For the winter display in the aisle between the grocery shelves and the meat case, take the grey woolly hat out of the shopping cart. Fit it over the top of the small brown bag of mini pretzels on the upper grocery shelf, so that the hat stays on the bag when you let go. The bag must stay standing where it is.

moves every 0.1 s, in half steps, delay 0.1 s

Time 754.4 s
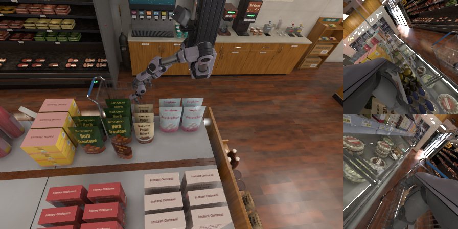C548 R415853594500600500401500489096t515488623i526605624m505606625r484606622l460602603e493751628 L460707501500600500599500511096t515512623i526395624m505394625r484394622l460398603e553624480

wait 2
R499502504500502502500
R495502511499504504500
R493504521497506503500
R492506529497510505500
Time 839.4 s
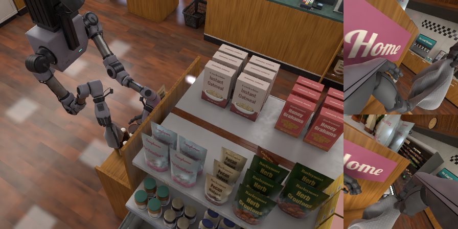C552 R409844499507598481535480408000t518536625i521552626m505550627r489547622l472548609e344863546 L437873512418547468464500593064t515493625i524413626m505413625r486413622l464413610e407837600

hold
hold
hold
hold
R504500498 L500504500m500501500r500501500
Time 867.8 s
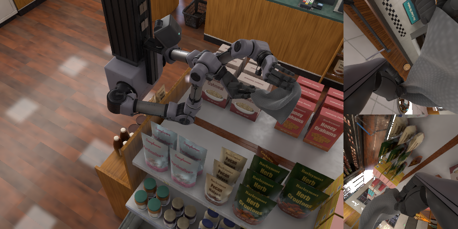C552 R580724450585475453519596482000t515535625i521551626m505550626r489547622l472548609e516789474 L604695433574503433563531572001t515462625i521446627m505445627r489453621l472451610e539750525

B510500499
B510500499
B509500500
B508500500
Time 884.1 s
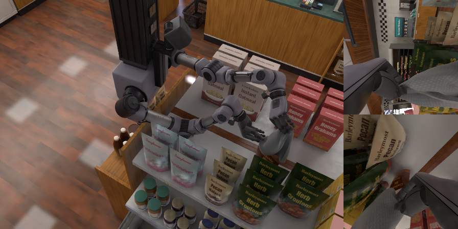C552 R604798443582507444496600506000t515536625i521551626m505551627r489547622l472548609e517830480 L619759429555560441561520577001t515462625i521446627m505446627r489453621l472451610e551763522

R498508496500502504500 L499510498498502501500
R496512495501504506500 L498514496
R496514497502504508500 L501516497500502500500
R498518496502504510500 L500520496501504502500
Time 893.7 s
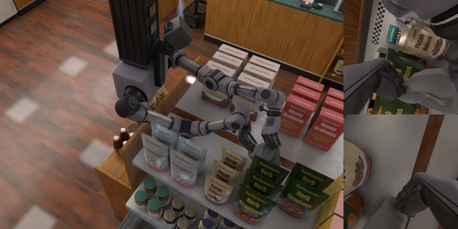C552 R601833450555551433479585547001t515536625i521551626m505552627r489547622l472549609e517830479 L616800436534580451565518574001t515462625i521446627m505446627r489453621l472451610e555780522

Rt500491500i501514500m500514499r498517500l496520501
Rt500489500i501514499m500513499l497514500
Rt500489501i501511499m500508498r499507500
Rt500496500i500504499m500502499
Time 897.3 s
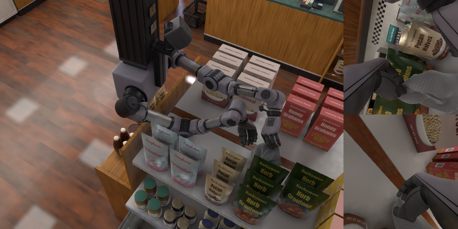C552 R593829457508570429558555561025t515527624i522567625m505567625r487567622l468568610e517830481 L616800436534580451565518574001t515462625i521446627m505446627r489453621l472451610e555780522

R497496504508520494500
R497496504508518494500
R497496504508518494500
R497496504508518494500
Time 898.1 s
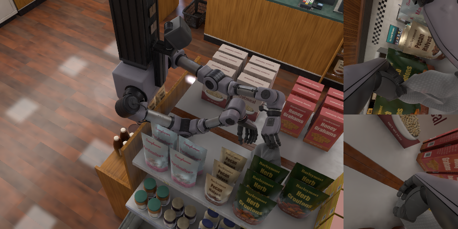C552 R592827459496579439578540547025t515527624i522567625m505567625r487567622l468568610e517830481 L616800436534580451565518574001t515462625i521446627m505446627r489453621l472451610e555780522

R499498503503508496500
R500498500504506498500
R500498500502504499500
hold
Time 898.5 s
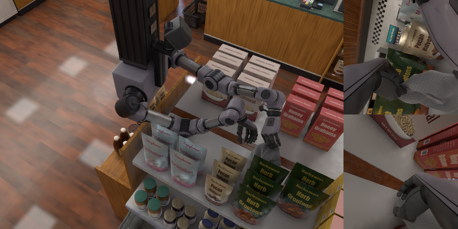C552 R592827459495580441581538545025t515527624i522567625m505567625r487567622l468568610e517830481 L616800436534580451565518574001t515462625i521446627m505446627r489453621l472451610e555780522

hold
hold
Lt506460479i498525488m500513493r500499501
Lt503475488i499513494m500505496r499492501l498493501
Lt501500498i501495499m500491499r499484501l497485501
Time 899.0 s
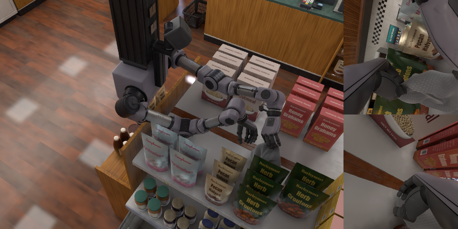C552 R592827459495580441581538544025t515527624i522567625m505567625r487567622l468568610e517830481 L616800436534580451565518574001t515462625i521446627m505445627r489452622l472451610e555780522

Lt500514500i501486500m500486499r498481501l496483500
Lt500517500i501485498m500486499r499488500l497486499
Lt500515500i501487498r499491499
Lt500505500i500495499m500497500l499495499
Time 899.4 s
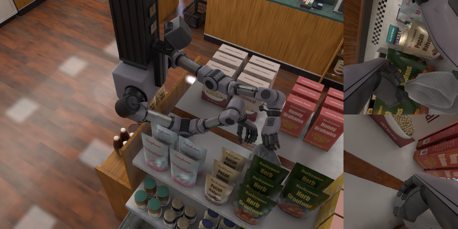C552 R592827459495580441581538544025t515527624i522567625m505567625r487567622l468568610e517830481 L616800436534580451565518574029t515475624i522432625m505430625r487433622l468432610e555780522

hold
L500498500i500501501m500501500
L497492499
L494482501501498502500
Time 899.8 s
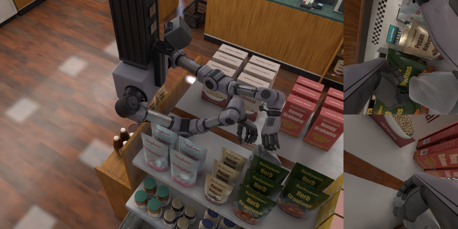C552 R592827459495580441581538544025t515527624i522567625m505567625r487567622l468568610e517830481 L616799436534580451565518574033t515477624i523429625m505429625r487429622l467429609e554779522

L495472503503498501500
L497462508506498495500
R500500500 L503452516510498489500
L509452524511498486500
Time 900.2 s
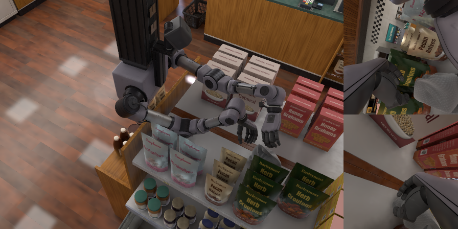C552 R592827459495580441581538544025t515527624i522567625m505567625r487567622l468568610e517830481 L615792438538581455564512576033t515477624i523429626m505429625r487429622l467429609e554777522

L516452530514498482500
L520458533516496482500
L522458534515496480500
L523462536513496481500
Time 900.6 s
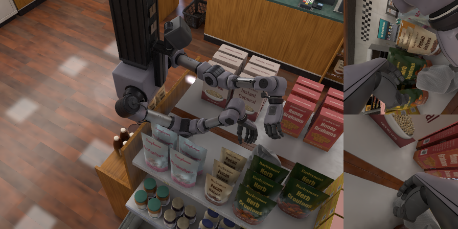C552 R592827459495580441581538544025t515527624i522567625m505567625r487567622l468568610e517830481 L619783444548580463563498577033t515477624i523429626m505429625r487429622l467429609e553772522

L523462536513496481500
L521462536513496481500
L516468530513496485500
L514474525510496489500
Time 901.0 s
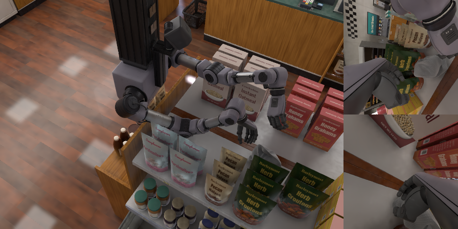C552 R592827459495580441581538544025t515527624i522567625m505567625r487567622l468568610e517830481 L625775452559575472560482578033t515477624i523429626m505430625r487429622l467429609e553768523

L510480517507498490500
L506488513506498493500
L503494505
L501498502
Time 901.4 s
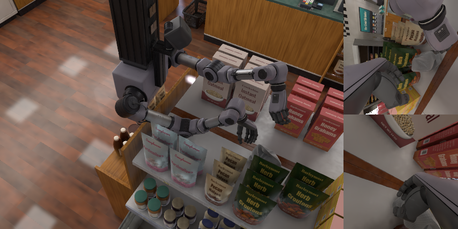C552 R592827459495580441581538544025t515527624i522567625m505567625r487567622l468568610e517830481 L627771456565573477557475578033t515477624i523429626m505429625r487429622l467429609e553764523

hold
hold
R499490498499500498500 L499490498499500498500
R498480496499500494500 L499476498496500495500
R499466494499502487500 L497458499494500492500
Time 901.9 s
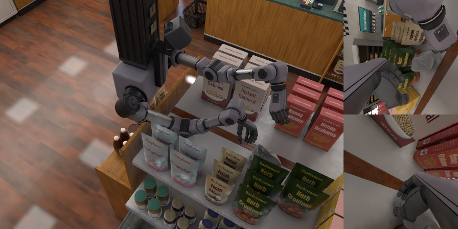C552 R591826459495580440581538544025t515527624i522567625m505567625r487567622l468568610e517830481 L627771456565572477557474578033t515477624i523429626m505429625r487429622l467429609e553764523

R498456492498504486500 L496448502493500490500
R498438490496504482500 L495432503490502487500
R495426489495504480500 L493420503489502485500
R495422489494504478500 L489416505488500484500
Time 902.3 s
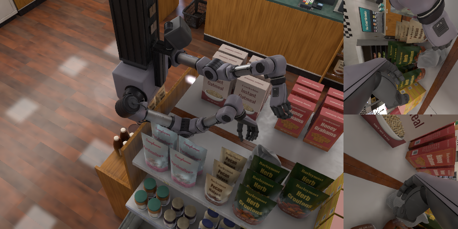C552 R591816457503579439586529542025t515527624i522567625m505567625r487567622l468568610e518828481 L626759456570566472555475579033t515477624i523429626m505429625r487429622l467429609e552762523

R495422489494504478500 L486416504488500484500
R493418490492502479500 L485422505488502484500
R494412492492502477500 L484420508488502484500
R494416492492502477500 L485430509490500487500
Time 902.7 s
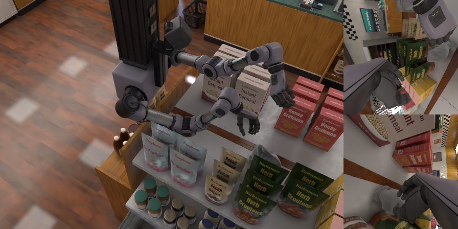C552 R591799455514575435591517539025t515527624i522567625m505567625r487567622l468568610e521824479 L624741456577554466553476581033t515477624i523429626m505429625r487429622l467429609e551758524

R493418494492502479500 L485434509490500487500
R494426496493502481500 L485444509490500489500
R495438498494502483500 L486458507494500492500
R495454498497502488500 L489468505495500494500
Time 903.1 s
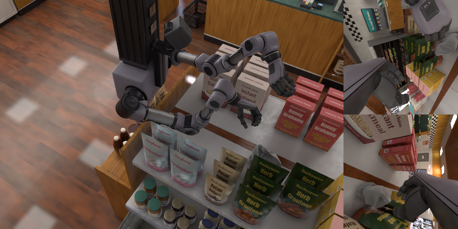C552 R590781454524569431593505537025t515527624i522567625m505567625r487567622l468568610e524817478 L620726458581544462551477583033t515477624i523429626m505429625r487429622l467429609e551756524

R495468498497500493500 L493476503496500495500
R497484499498500496500 L496488502
hold
hold
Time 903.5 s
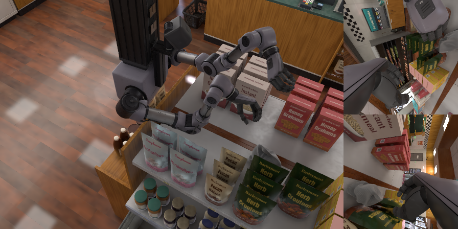C552 R589774453528565430593499536025t515527624i522567625m505567625r487567622l468568610e525814477 L619721459583540461550478584033t515477624i523429626m505429625r487429622l467429609e550755524

hold
hold
hold
hold
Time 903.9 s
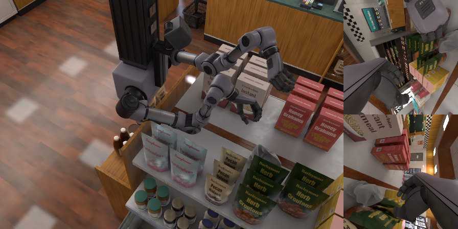C552 R589774453528565430593499536025t515527624i522567625m505567625r487567622l468568610e525814477 L619721459583540461550478584033t515477624i523429626m505429625r487429622l467429609e550755524

hold
hold
hold
hold
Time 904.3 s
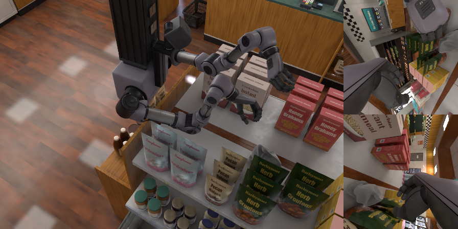C552 R589774453528566430593499536025t515527624i522567625m505567625r487567622l468568610e525814477 L619721459583540461550478584033t515477624i523429626m505429625r487429622l467429609e550755524

done
